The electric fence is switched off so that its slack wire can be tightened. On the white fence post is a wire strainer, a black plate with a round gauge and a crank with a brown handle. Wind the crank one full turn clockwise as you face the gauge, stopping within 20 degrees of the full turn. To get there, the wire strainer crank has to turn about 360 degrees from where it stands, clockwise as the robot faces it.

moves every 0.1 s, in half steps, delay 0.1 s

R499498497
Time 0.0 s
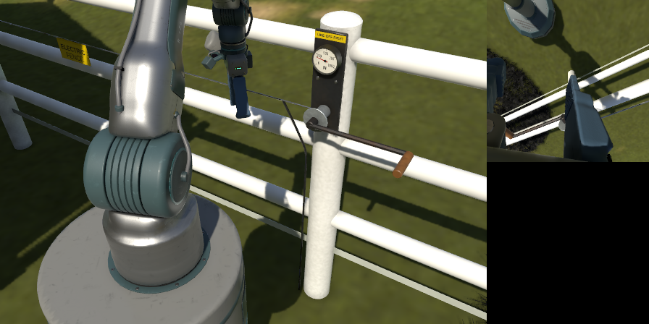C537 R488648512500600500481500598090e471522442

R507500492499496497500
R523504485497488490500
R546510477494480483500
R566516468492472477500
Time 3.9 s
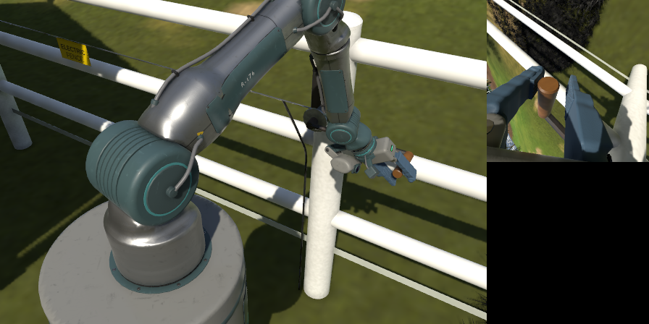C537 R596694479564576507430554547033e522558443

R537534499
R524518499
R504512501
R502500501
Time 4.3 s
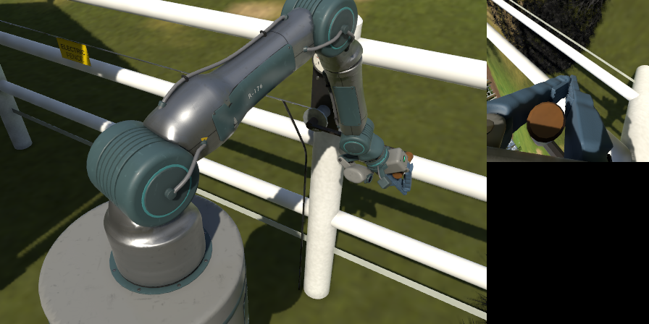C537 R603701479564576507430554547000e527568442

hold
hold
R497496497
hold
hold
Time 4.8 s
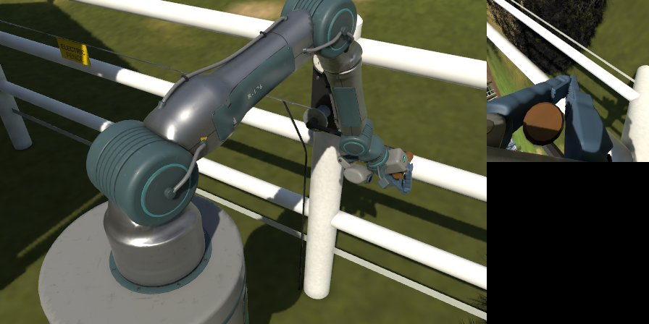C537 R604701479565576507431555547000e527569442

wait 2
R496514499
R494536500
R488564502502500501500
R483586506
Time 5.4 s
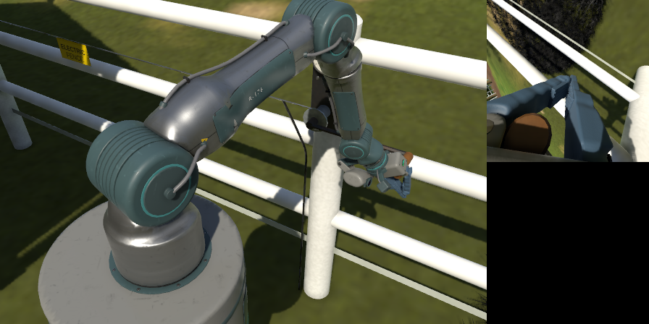C537 R604705479565576507431555547000e528572443

R474614511501500503500
R466628517
R456628526502500501500
R447626531503500499500
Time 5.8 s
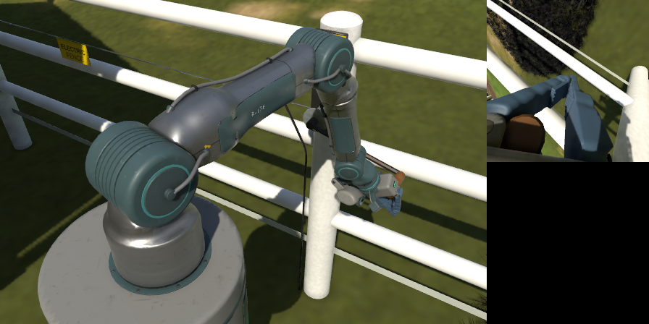C537 R600726481562578508429551548000e529588446

R437618540503500499500
R427612544503500499500
R419600552503500499500
R412594555501500498500
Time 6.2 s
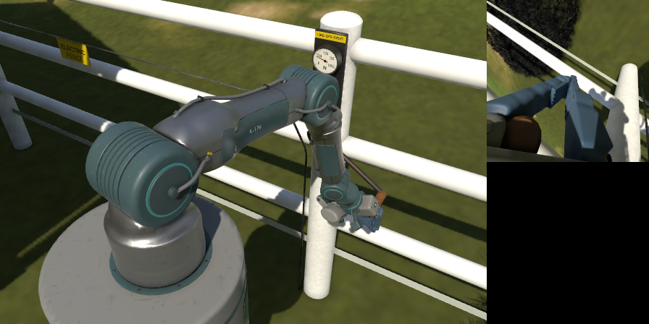C537 R589749489557581511426545550000e524609450

R405584561501500498500
R399574566501500498500
R395560570501500496500
R390550573501500496500
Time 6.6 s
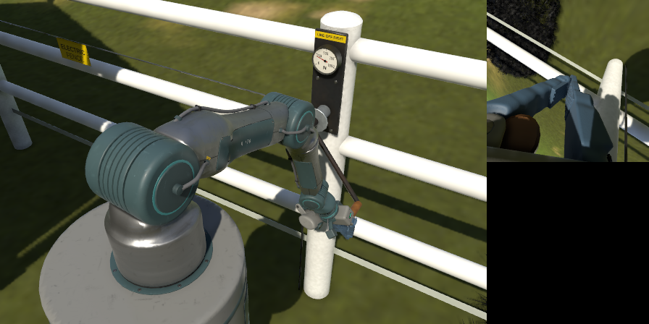C537 R575765498552584514424539552000e514626454

R386536578501498498500
R383524579501498498500
R381510580501500496500
R380500582501500496500
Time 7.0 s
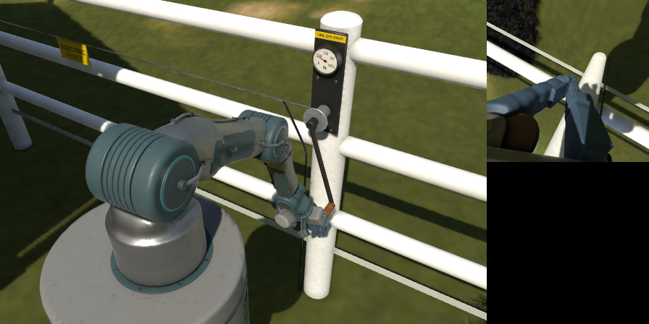C537 R552777513546587519421530553000e501638457

R379486584501500498500
R379474584501498498500
R382460582503498499500
R382448582503498499500
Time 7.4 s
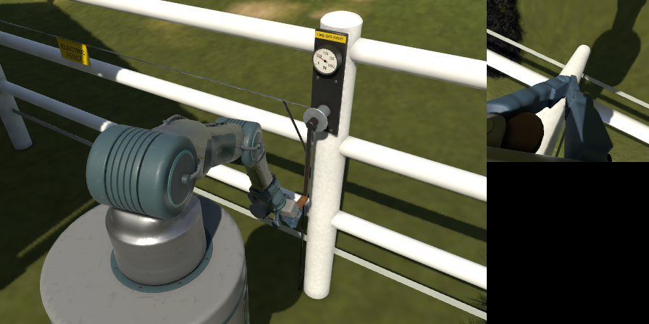C537 R530779528541588523419523555000e487644461

R385438579501500498500
R388430578500500500500
R393420576500498500500
R396412573502498501500
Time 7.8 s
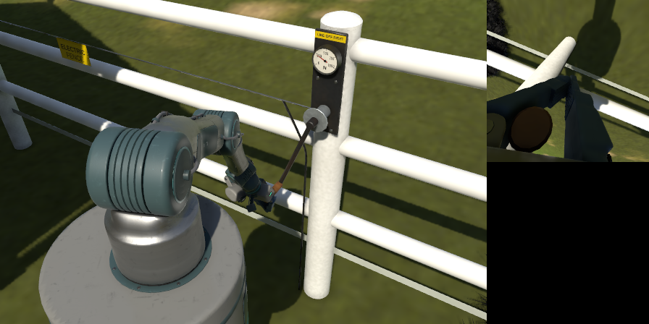C537 R509772543536590526419516556000e475641466

R402402569502498501500
R405396566502500501500
R411386562502500501500
R417380558502498501500
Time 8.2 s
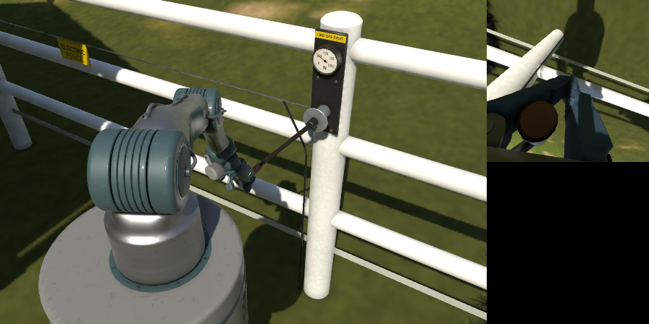C537 R491757555532590530418510557000e465629472

R426372552500498500500
R432366548500498500500
R441358541
R449354536499500497500
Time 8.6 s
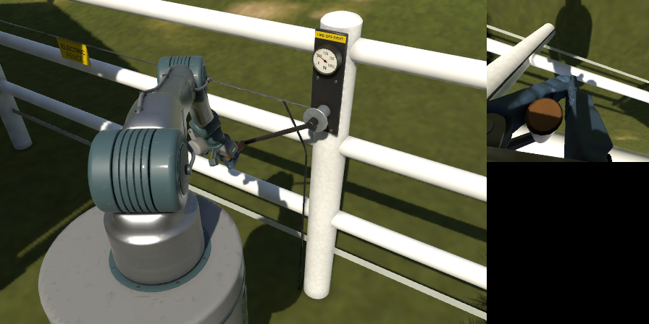C537 R478737564527591532417505556000e459611476

R458350531499500497500
R466346527
R476344518
R489342511
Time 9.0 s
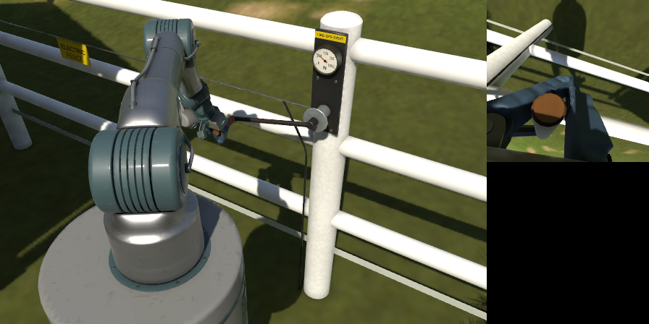C537 R471712568526591533418503557000e455590477

R501342503
R510342495
R522344487498498495500
R531346482497498492500
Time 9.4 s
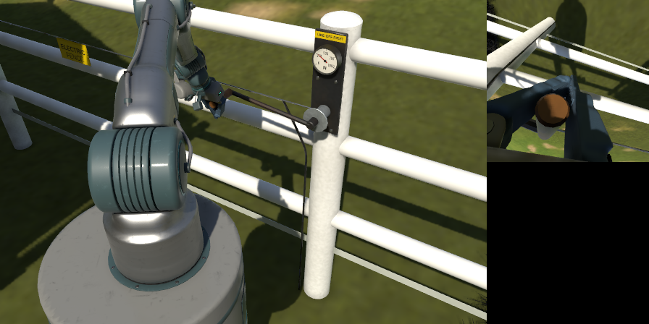C537 R471686568527591533418504556000e454569473

R542352476497500492500
R551356469497500492500
R560362461495500491500
R570368454495500491500
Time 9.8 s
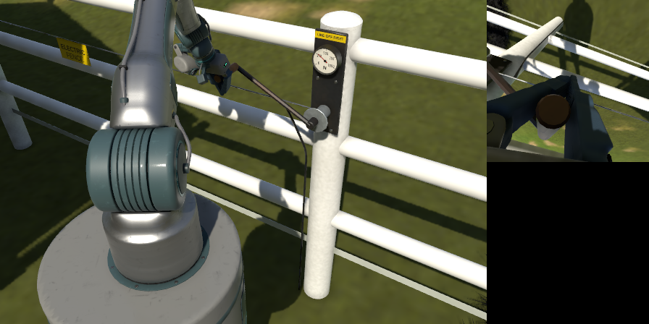C537 R479662563530590531417508556000e457550465

R578376449495500491500
R584386445495500491500
R591394439495502491500
R599402434495502491500
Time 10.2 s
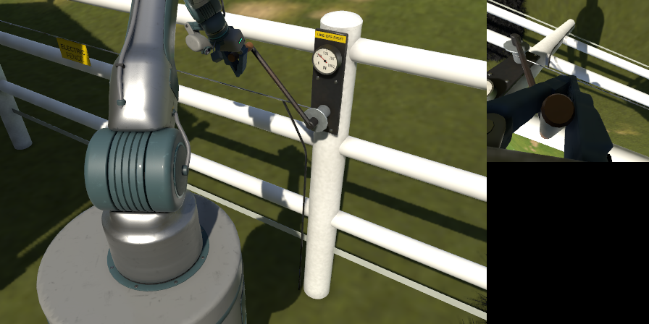C537 R493643553535589528418515555000e463535455

R605414430495500491500
R611422425495500491500
R617436421493502491500
R619448420493502491500
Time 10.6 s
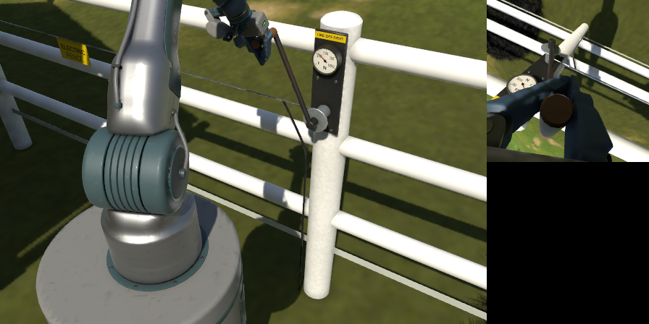C537 R512630540541588524419523554000e469524445

R620462418495500491500
R623474417496500494500
R624486413496502494500
R624498413493502495500
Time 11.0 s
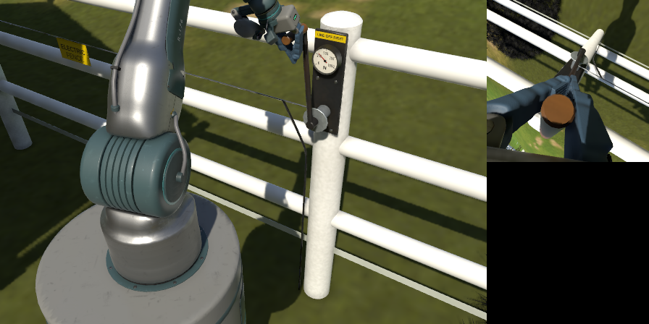C537 R533624526548585520421532553000e476518437

R624512413493502495500
R624522413495502496500
R622536415496502494500
R618546418495500496500
